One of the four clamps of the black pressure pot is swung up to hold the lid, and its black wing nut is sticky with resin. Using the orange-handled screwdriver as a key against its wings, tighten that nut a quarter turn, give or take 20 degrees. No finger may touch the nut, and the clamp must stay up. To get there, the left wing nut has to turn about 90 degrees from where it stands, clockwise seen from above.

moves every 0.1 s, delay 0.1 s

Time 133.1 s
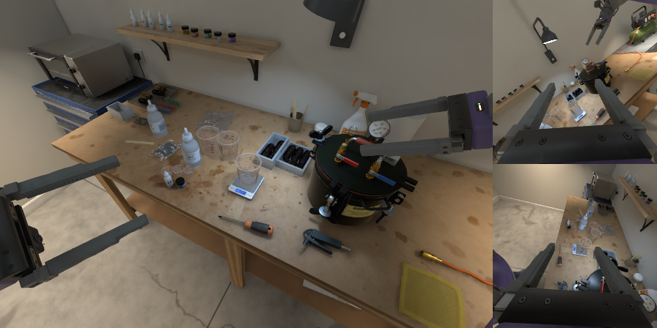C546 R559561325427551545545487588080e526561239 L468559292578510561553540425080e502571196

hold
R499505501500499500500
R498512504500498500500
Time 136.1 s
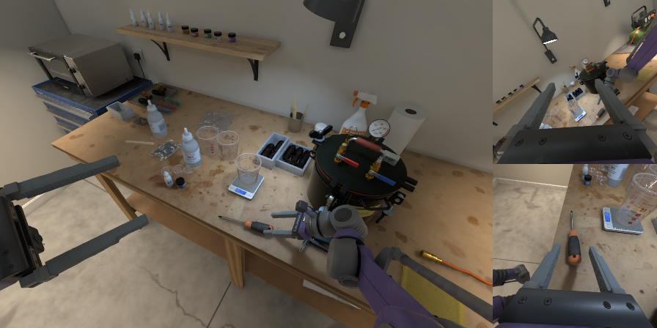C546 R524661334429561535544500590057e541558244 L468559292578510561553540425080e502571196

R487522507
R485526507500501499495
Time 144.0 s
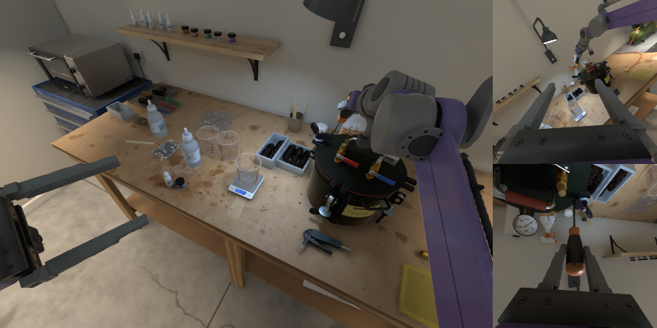C546 R577583380513557581404486525033e537559232 L468559292578510561553540425080e502571196

hold
hold
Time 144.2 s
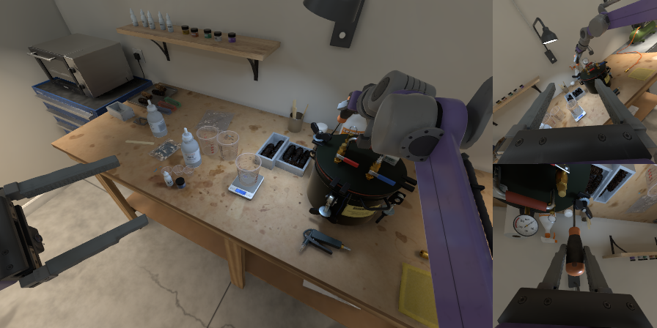C546 R577583380513558581404486525033e537559232 L468559292578510561553540425080e502571196

hold
R499500500
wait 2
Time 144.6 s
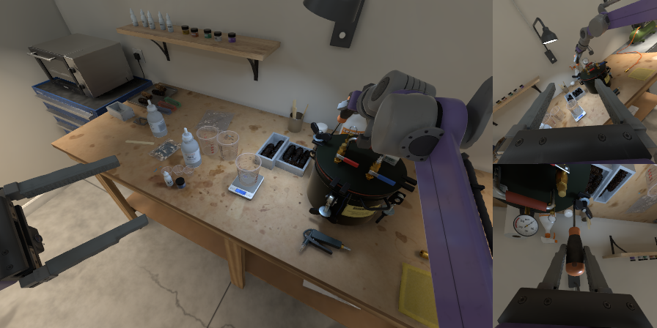C546 R577583380513558581404486525033e537559232 L468559292578510561553540425080e502571196

hold
R503493502
R507486503
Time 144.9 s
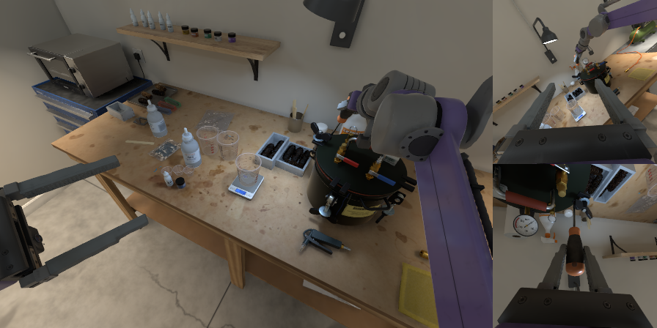C546 R577583380513558581404486525033e537559232 L468559292578510561553540425080e502571196

R505477503
R497471501
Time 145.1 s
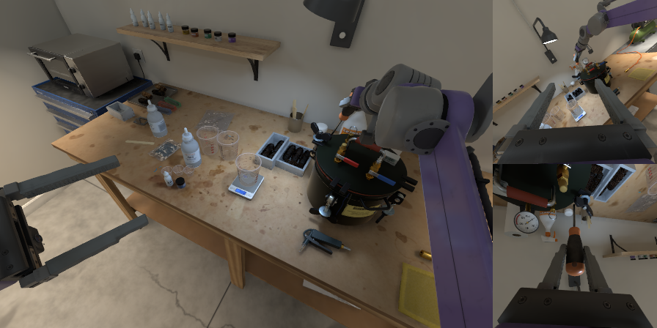C546 R579579380512558580404485525033e538559235 L468559292578510561553540425080e502571196

R485475501
R472483500501500500500
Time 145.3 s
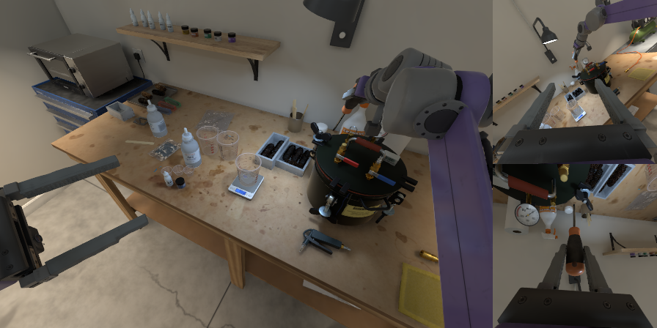C546 R577572380513558580404486525033e538559235 L468559292578510561553540425080e502571196

R457492498501500503500
R447500495501500508500
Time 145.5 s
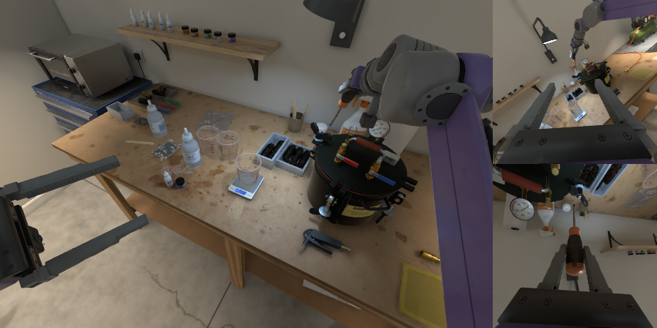C546 R573570381513558581404485525033e539559235 L468559292578510561553540425080e502571196

R446509491501500517500
R449517488501501524500
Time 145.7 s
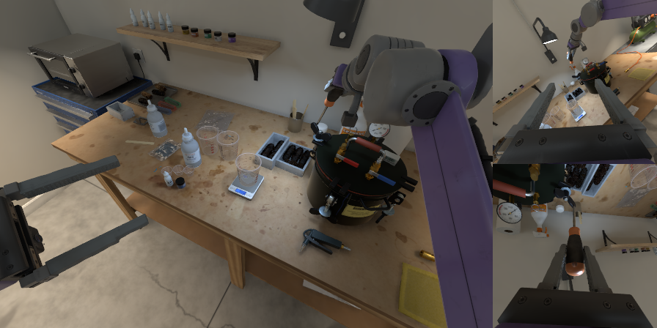C546 R558570379508558581406477526033e541559229 L468559292578510561553540425080e502571196

R458522486499503528500
R466524486497504529500
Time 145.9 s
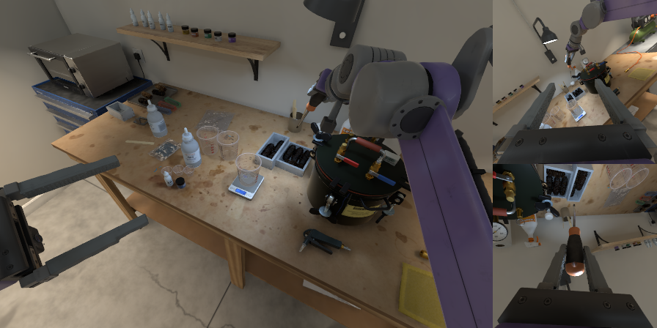C546 R548574377498558582412460527033e542560225 L468559292578510561553540425080e502571196

R472526486495504528500
R474528485493504528500
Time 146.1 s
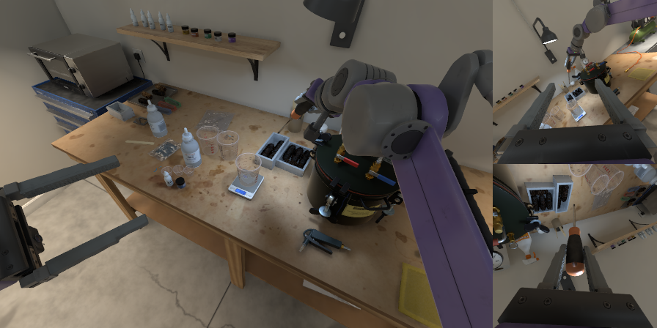C546 R541580374488558580424443531033e542561222 L468559292578510561553540425080e502571196

R477530484492505528500
R479532483491505527500
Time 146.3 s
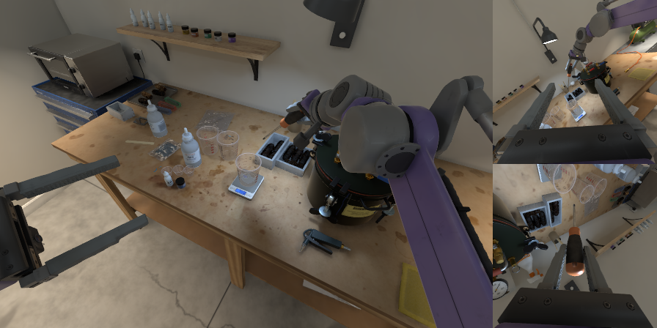C546 R537584372481559579434433535033e541561220 L468559292578510561553540425080e502571196

R480534482489505526500
R482536481487505525500
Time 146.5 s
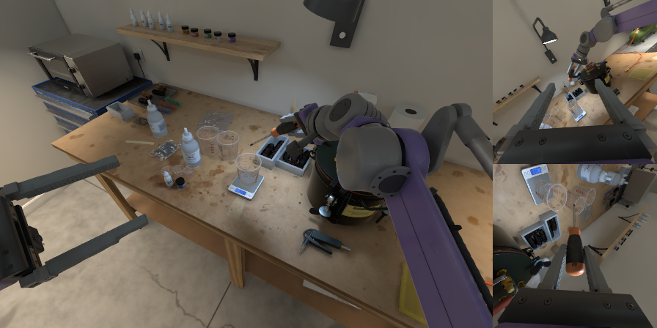C546 R531593367470559575455422543033e540562217 L468559292578510561553540425080e502571196

R484538481485505524500
R485539481484506523500
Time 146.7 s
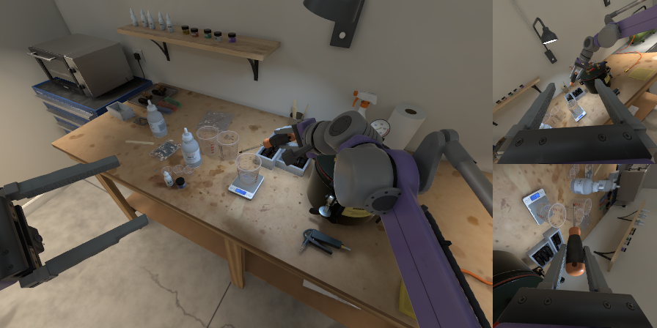C546 R527601363461559570472420552033e540563216 L468559292578510561553540425080e502571196

R487540481483506522500
R488541480482505522500
